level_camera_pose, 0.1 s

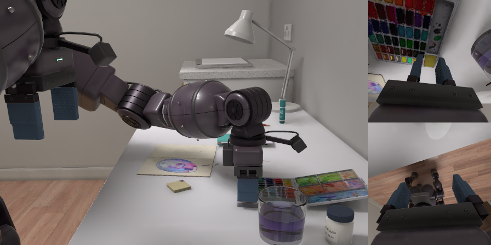R -199 125 509, 0 100 0, -16 0 -99, 94. L 118 325 675, 1 100 -1, -14 -1 -99, 31. Camera 1005, -1 26 97, 100 3 0
R450531377500600500484500401094 L529581419501600499486499401031

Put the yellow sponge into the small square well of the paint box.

L529579419
